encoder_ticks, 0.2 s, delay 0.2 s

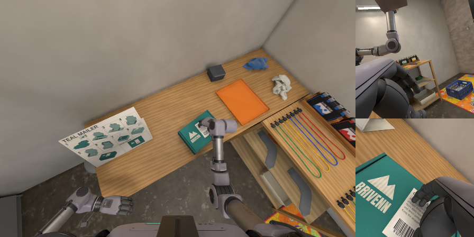R joints 3 -5 101 15 -84 -40, 439 -189 896, -15 -7 -99, 74 66 -16, 75, tips 15 2 124, 25 91 126, 5 94 124, -15 92 122, -37 89 109. L joints -55 50 106 119 -74 -109, -19 273 906, -33 -54 -77, -14 84 -53, 30, tips 15 -24 124, 22 -69 125, 5 -70 125, -13 -70 121, -33 -71 110. Torso joints 598. Base. Head 0 69. Camera 216 0 1686, 36 0 -93, 0 -100 0
2084,1993,3196,2221,1087,1593,75,15,2,124,25,91,126,5,94,124,-15,92,122,-37,89,109,1422,2620,3257,3397,1208,807,30,15,-24,124,22,-69,125,5,-70,125,-13,-70,121,-33,-71,110,598,0,0,2048,2048,2830

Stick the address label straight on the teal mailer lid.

2077,1995,3217,2219,1073,1609,75,15,2,124,24,91,126,5,94,127,-15,92,122,-37,91,109,1421,2622,3258,3398,1209,807,30,15,-25,124,23,-69,125,5,-69,125,-13,-70,122,-33,-71,110,598,0,0,2048,2047,2830
